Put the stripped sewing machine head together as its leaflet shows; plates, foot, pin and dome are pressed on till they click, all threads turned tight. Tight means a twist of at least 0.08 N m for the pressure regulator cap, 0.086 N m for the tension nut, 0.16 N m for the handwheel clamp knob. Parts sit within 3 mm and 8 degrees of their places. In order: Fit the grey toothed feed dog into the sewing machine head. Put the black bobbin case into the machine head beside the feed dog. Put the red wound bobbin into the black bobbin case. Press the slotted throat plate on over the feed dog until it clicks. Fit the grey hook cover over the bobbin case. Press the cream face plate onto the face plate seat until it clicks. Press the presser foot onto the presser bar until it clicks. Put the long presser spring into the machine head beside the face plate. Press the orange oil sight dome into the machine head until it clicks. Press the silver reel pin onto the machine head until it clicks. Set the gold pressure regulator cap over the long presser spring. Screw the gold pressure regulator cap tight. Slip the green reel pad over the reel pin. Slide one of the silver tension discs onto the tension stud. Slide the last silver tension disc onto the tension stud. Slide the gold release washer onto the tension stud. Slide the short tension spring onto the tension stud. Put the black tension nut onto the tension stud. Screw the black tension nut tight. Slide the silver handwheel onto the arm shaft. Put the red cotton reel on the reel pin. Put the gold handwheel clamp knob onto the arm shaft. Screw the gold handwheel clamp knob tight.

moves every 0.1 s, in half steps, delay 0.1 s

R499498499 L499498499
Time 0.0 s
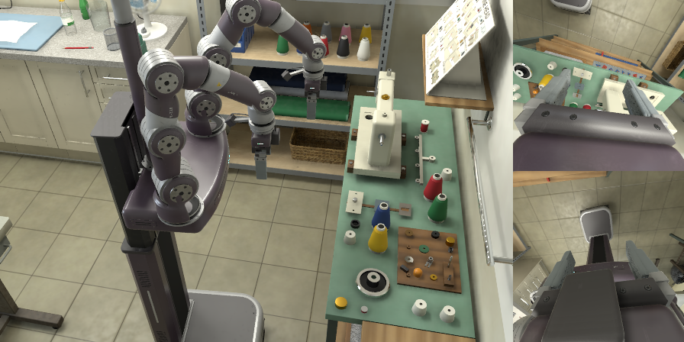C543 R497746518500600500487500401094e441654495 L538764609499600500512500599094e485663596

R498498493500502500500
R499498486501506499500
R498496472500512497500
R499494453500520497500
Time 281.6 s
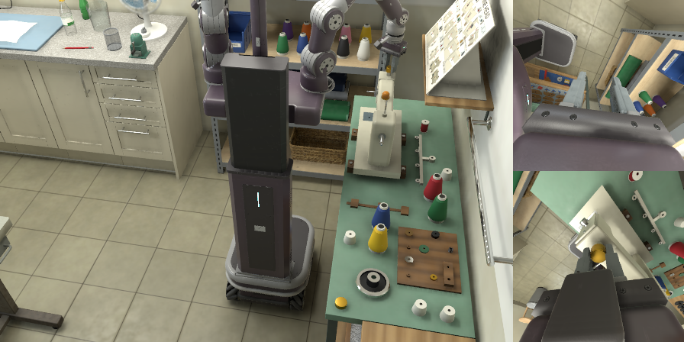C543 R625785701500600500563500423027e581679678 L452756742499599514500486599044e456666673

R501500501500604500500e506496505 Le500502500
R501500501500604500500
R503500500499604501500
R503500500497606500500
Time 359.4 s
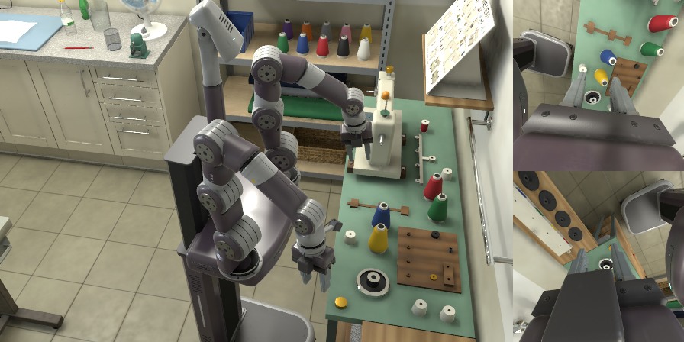C543 R528779440511599491420514559044e470693481 L573780562517598505598484485044e502692565

L494498479490500505500
L499498489495500503500
hold
L501498499
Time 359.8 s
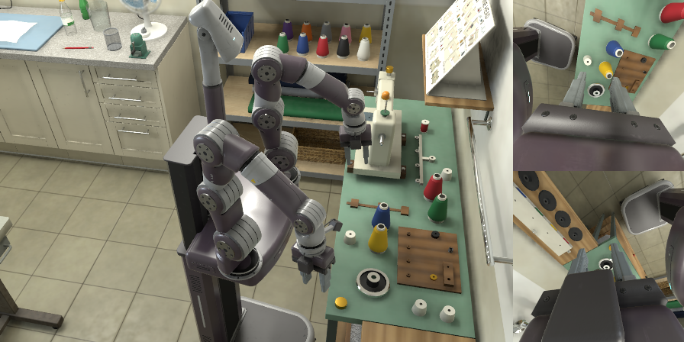C543 R528779440511599491420514559044e470693481 L571780558513599499598487487044e502692565

hold
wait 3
L500500503
hold
L500500500
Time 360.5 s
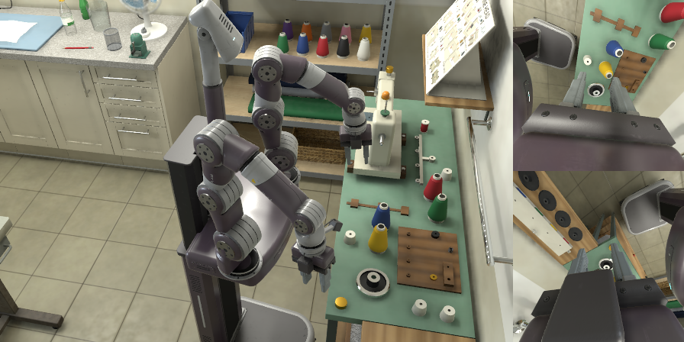C543 R528779440511599491420514559044e470693481 L571780558513599499598487487044e502692565

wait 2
B499500500
B491499500
B476497500
B462494500
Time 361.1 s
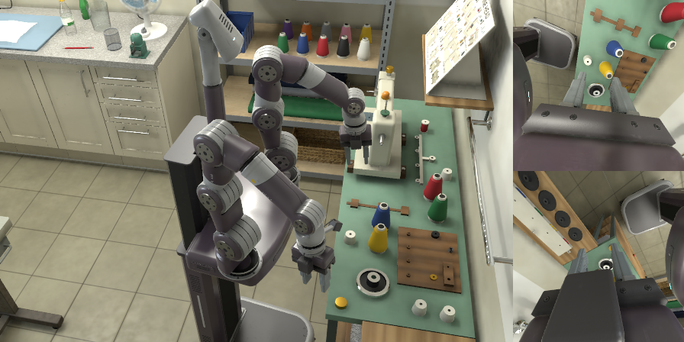C543 R527779440511599491420514559044e469693481 L571781558513599499598487487044e501692565

B453493500
B449493500
B455494500
B467495499
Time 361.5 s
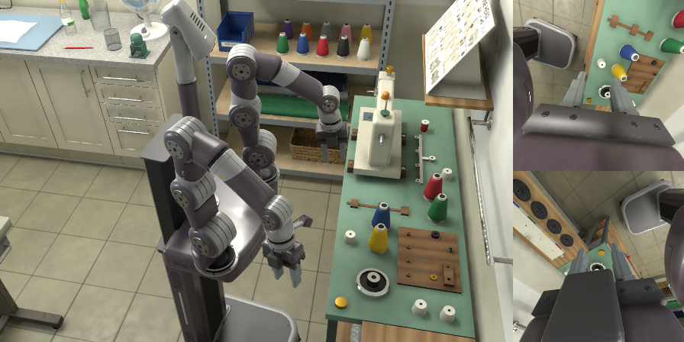C543 R506779444511599491421514559044e449693485 L550780563514599499598486487044e481692570

B482497499
B496500502
B503503508
B505505516
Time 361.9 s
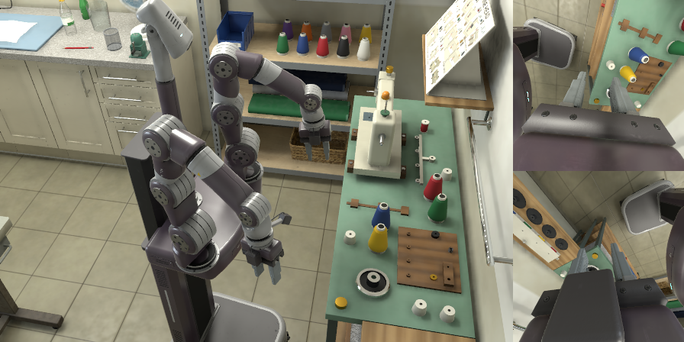C543 R499779446511599491420514559044e442693487 L542780565513599499598487487044e473692572

B506506524
B508508531
B509511538
B511513545
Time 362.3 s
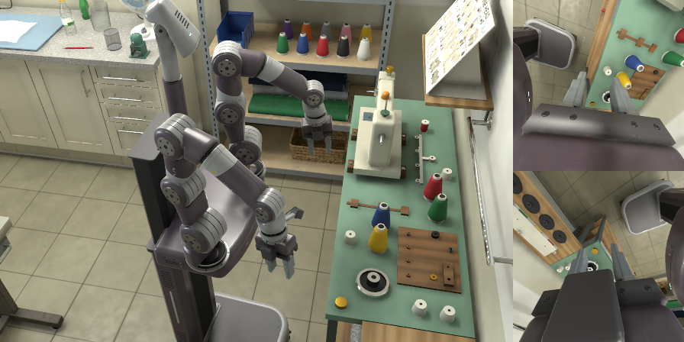C543 R509779452512599492416514552044e450693489 L543780574514599500599486495044e473692576

B513514552
B514516558
B515518562
B516519567
